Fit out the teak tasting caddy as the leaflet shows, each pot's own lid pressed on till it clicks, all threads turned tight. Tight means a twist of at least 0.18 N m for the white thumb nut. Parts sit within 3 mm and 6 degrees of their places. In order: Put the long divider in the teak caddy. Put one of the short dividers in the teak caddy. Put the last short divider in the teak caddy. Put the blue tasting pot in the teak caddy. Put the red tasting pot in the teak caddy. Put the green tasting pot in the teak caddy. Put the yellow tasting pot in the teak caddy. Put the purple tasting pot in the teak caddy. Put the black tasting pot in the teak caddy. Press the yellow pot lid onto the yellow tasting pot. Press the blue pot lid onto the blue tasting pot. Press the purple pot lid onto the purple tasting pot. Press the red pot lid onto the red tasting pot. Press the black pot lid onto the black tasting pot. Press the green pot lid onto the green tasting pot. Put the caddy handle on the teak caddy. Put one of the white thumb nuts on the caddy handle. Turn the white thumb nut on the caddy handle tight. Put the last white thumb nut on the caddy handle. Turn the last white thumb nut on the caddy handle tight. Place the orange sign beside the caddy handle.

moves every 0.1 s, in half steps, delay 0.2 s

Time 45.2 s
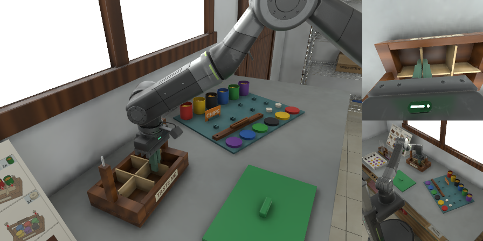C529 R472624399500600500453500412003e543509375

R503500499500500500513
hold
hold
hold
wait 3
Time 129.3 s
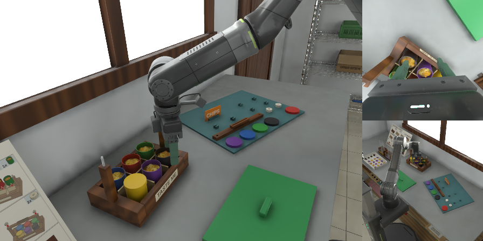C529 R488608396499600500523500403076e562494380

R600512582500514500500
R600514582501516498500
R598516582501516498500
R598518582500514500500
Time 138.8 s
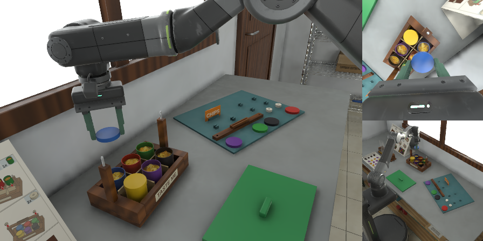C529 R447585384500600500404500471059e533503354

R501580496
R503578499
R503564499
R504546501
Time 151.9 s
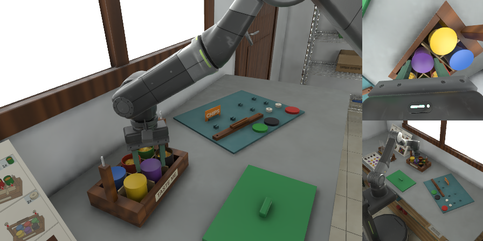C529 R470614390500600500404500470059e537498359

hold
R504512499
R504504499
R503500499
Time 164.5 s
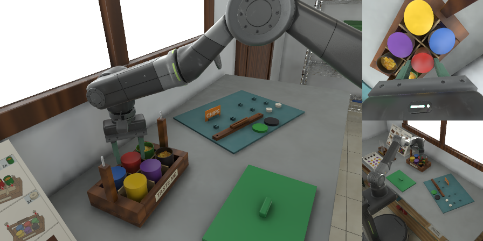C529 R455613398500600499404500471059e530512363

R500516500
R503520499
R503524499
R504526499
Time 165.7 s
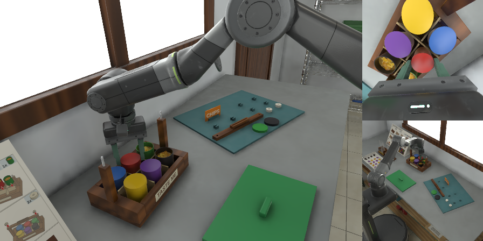C529 R455614398500600500404500471059e530513363

hold
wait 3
R506480502
R514462503
R539458510500502500500
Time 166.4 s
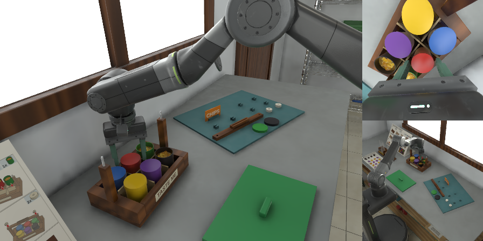C529 R455614398500600500404500471069e530513363

R569468516500506500507
R599478527500508500500
R618486533500508500500
R626492541500508500500
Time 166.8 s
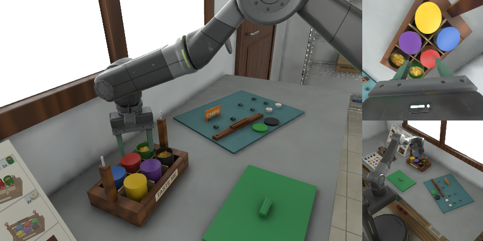C529 R465607400500600500404500474069e538498364

R627498543498508499500
R626502547498508499500
R624504551501510498500
R621506554501508498500
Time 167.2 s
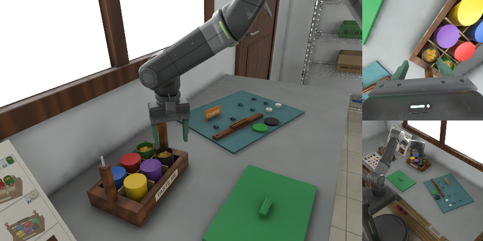C529 R492606409499600499402499479076e551485371

R620508556500508500500
R618510561500508500500
R615510564501508498500
R612514567501508498500
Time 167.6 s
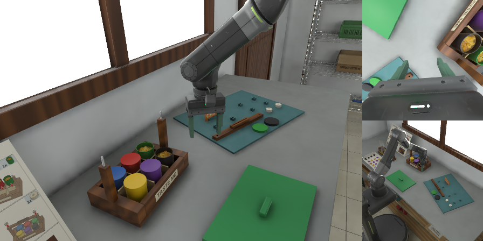C529 R518608421499600499401499486076e562479379

R611516569500508500500
R608516572500508500500
R604516577503510499500
R603520579503510499500
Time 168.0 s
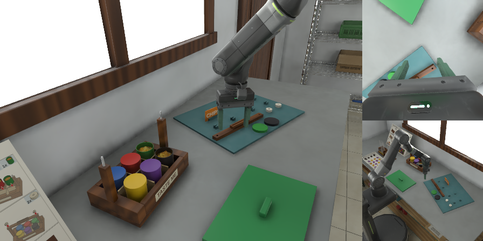C529 R539610435499600499400499491076e570478388

R601522581501508498500
R597524586501508498500
R592524588500508500500
R587528584500508500500
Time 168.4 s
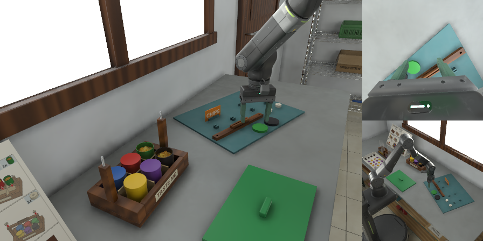C529 R564616454500600499400500498076e582482405

R577532576503508499500
R555532556503506499500
R532528535
R514516515
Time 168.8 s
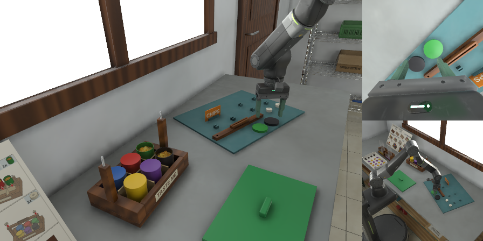C529 R582622472499600500400500504076e590491418

hold
hold
hold
R501498498
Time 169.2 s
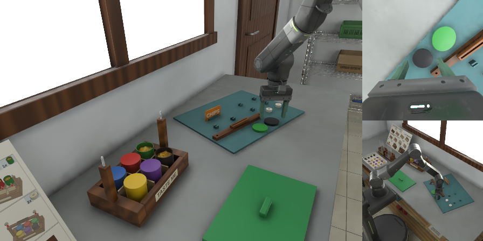C529 R584626476500600500400500505076e591493420

hold
R499498496
hold
R499498496
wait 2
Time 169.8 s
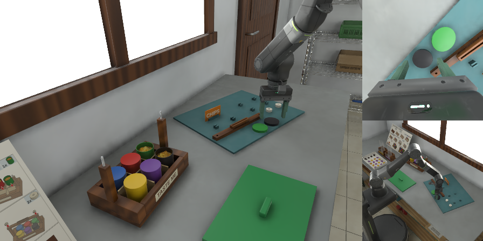C529 R584626475500600500400500505076e591493420

R501506498
R501516498
R501522498
R501520496
R501514496
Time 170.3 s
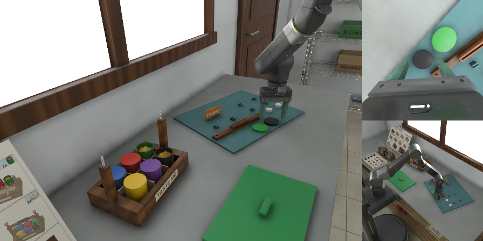C529 R584628475500600500400500505076e590495421

R501508498
hold
hold
R501498498500500500460
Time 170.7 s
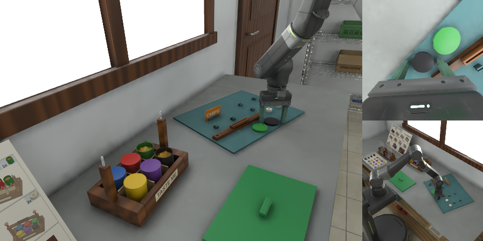C529 R584631475500600500400500505076e590497422

R501498498500500500460
R501498498500500500460
R499498497500500500460
R499498497500500500490
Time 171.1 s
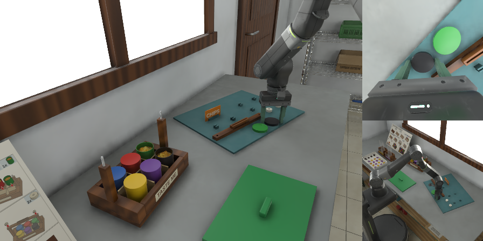C529 R584631475500600500400500505059e590497422

R501498498500500500490
R501498498502500501490
hold
hold
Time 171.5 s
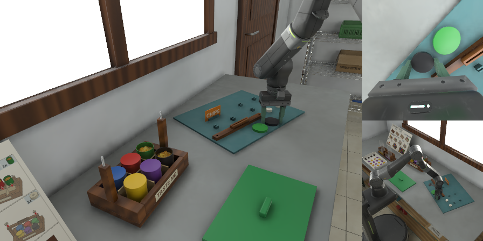C529 R584631475500600500400500505059e590497422

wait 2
R496480488
R485460476
R465448449500498500500
R444450425498494499500
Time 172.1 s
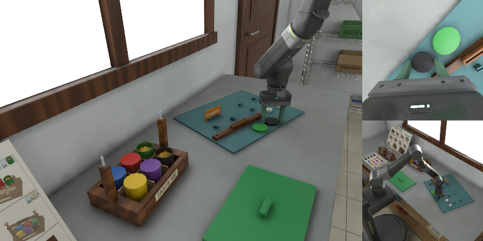C529 R584630475500600500400500505059e590495421

R427454408500492500500
R416458402500492500500
R412464403500492500500
R408468408497492501500
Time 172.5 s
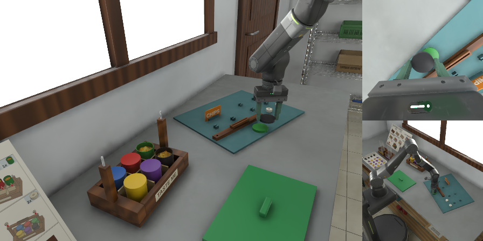C529 R572620460500600500400500501059e584484409

R402470412497492501500
R397472414500494500500
R394476417500494500500
R390478422499492502500
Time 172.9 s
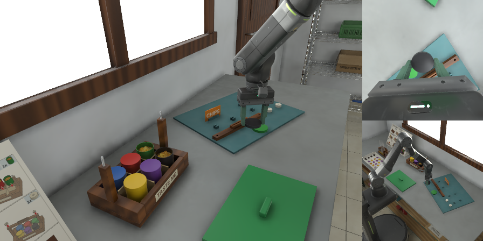C529 R550612438500600500400500495059e573476389

R387480430499492502500
R383482435499492502500
R381484441499492502500
R378486444500492500500
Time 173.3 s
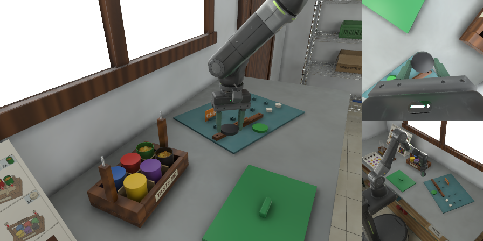C529 R528608424500600500400500490059e565476380

R376490449500492500500
R376496456499492502500
R385502465499492502500
R401508473499494502500
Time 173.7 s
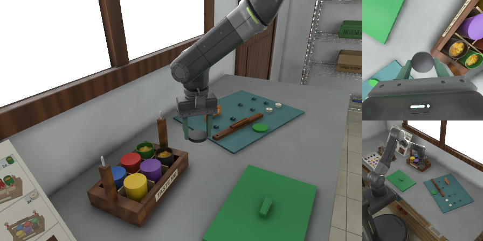C529 R502605412501600500401501484059e554482371

R434520483499496502500
R465526492
R488518498
hold
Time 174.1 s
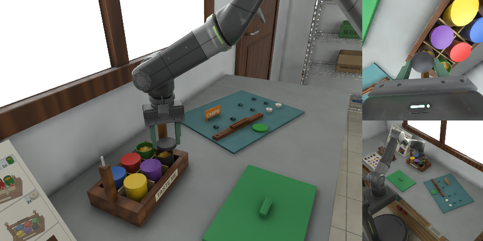C529 R479608405500600500402500480059e542494367

hold
hold
hold
hold
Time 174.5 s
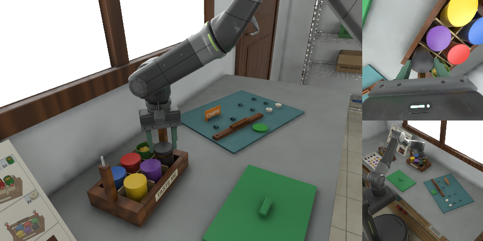C529 R479610405500600500402500480059e542494367

hold
R504498501
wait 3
R503504497512500502500
R504510495522500504500
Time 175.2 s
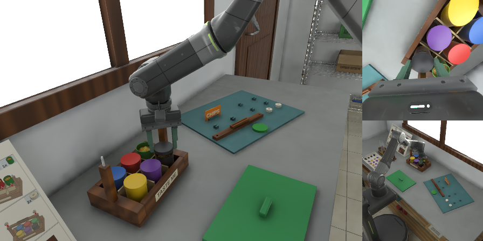C529 R479610405500600500402500480059e542494367

R502510494516500503500
R501506498
R502504507
R501500509
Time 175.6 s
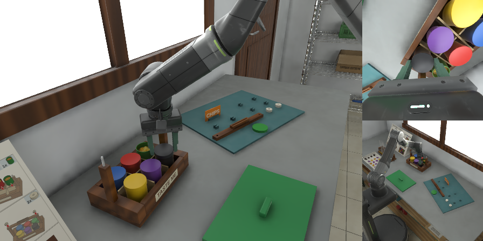C529 R479612404498599510402500480059e541493364

R502502505490500499500
R502504501480500497500
R501506498484500497500
R501506496
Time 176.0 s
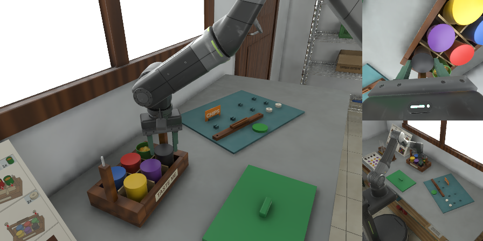C529 R479613406499600505402500480059e541494366

R501510496
R503514499
R503520499
R503524499
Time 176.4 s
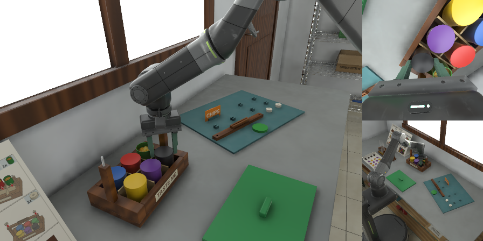C529 R479614405500600500402500480059e540497368

R503524499498500499500
R503522499
R503512499
R503504499
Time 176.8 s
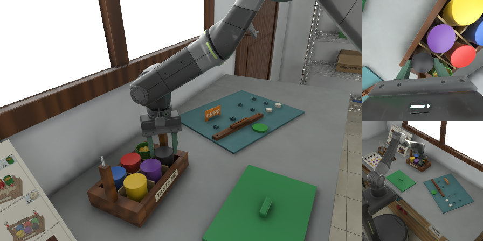C529 R479614405500600500402500480059e540498368

R503500499
R503498499500500500511
hold
hold
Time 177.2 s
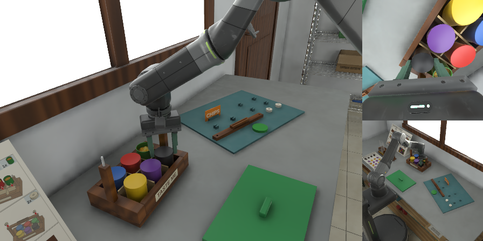C529 R479614405500600500402500480059e540497368

hold
R503498499
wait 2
R506480500
R515464501
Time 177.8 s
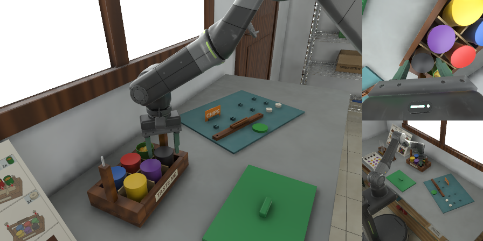C529 R479614405500600500402500480070e540497368

R542462507499496502500
R574474514500492500507
R602486524500490500500
R618494532500488500500
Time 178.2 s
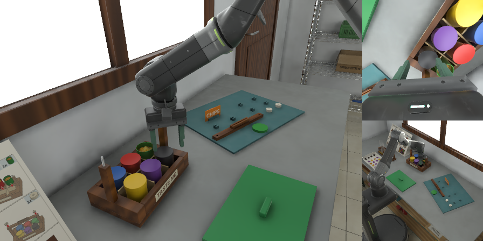C529 R487608407500600500403500477070e547489368

R626500539500488500500
R626504545500488500500
R624510553501488498500
R619512559501490498500
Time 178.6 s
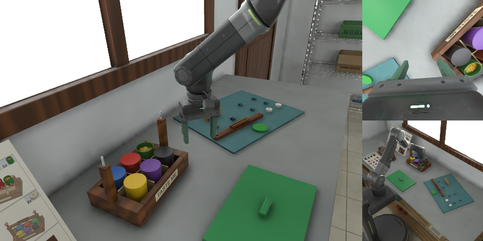C529 R513608415499600500405499468077e559479374

R614516566500490500500
R610518573500488500500
R605520580501488498500
R599522584501488498500
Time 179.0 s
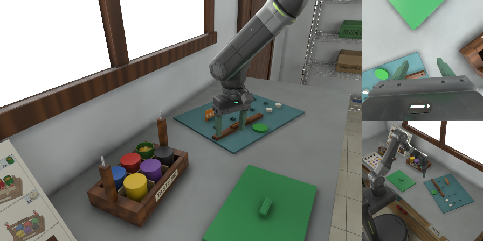C529 R538611429499600500408499460077e568477385

R594526589501488498500
R586528592501490498500
R578532591500490500500
R568534584502490501500
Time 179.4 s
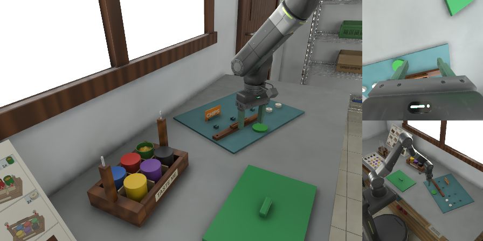C529 R558617449500600499412499452077e577482400

R548536562503492499500
R527532537
R511518517
hold
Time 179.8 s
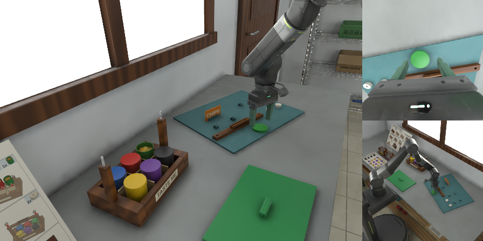C529 R569625463500600499415499447077e581490412

hold
hold
hold
hold
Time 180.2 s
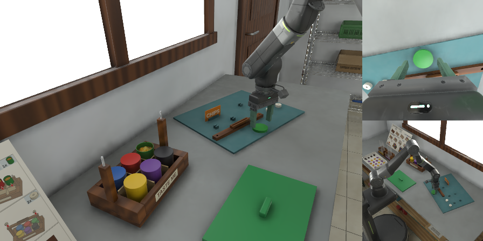C529 R569626464500600500415500448077e581490413

R499498496
R498498495
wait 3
R501508498
R501516498
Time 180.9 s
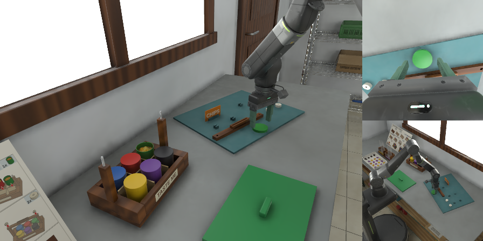C529 R569626463500600500415500448077e581490413

R501520498
R501520498
R501516496
R501508498
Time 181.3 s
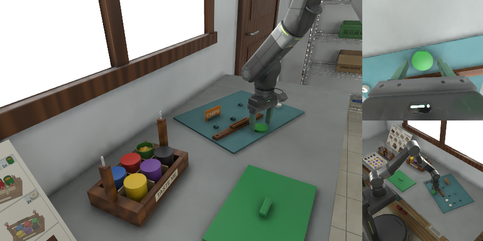C529 R569630464500600500415500448077e580493414

R501502498
hold
R501498496500498500460
R501498496500498500460
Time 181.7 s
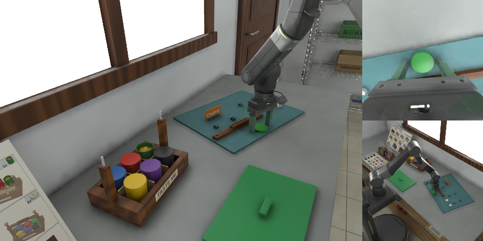C529 R569631464500600500415500448077e580494415

R501498498500500500460
hold
R501498498500500500460
R501498498500500500490
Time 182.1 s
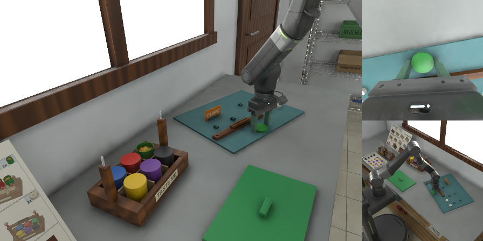C529 R569631464500600500415500447059e580494415

R501498498500500500490
R501500498500500500490
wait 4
R490480492500498500500
R476460485500492500500
R454438475502482501500
R434428466500474500500
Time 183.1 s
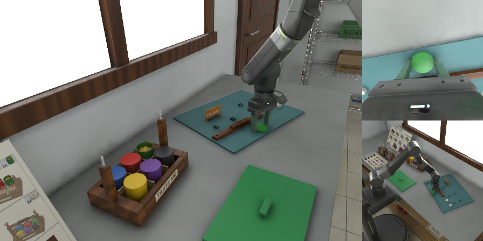C529 R568630463500600499415500447058e580493414

R419420460500468500500
R411420458500468500500
R410420455499468502500
R408424454499468502500
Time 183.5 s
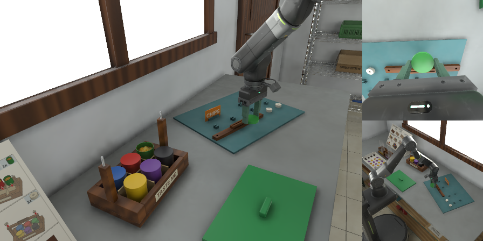C529 R555615457500600500426500432058e576484403

R406426454500466500500
R404430453500466500500
R402432452500468500500
R402436452498468499500
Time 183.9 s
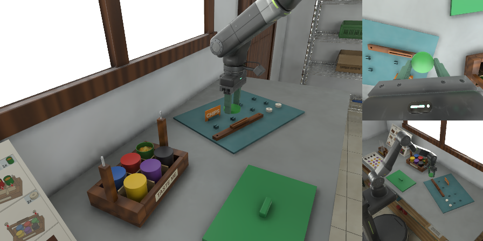C529 R532597446500600500448500415058e571476387

R399438451499466502500
R397444449499464502500
R395452448500464500500
R394462447500464500500
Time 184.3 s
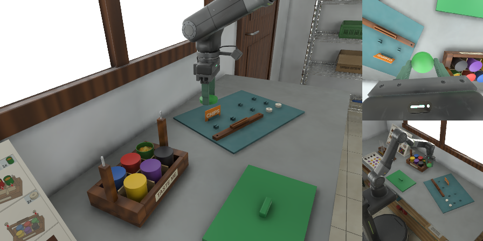C529 R513585437500600500468500405058e567476381

R389474448499462502500
R390488446499460502500
R395514448500462500500
R404540453500464500500
